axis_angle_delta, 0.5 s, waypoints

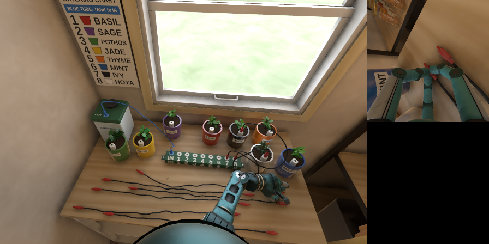R 451 -384 17, 10 -69 -72, -9 71 -70, 3, tips 0 -5 145, 11 6 150, -9 5 150. Base. Head 6 48. Camera 107 10 818, 66 7 -75, 11 -99 0

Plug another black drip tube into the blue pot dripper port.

position: -0.6 0.1 2.3; rotation: 0.61 -0.50 -0.62 2.0; gripper: 2.4; thumb: 0.0 0.1 0.0; index: -3.5 -1.9 -3.2; middle: 3.4 -2.0 -3.3
base: 0.0 0.0 0.0
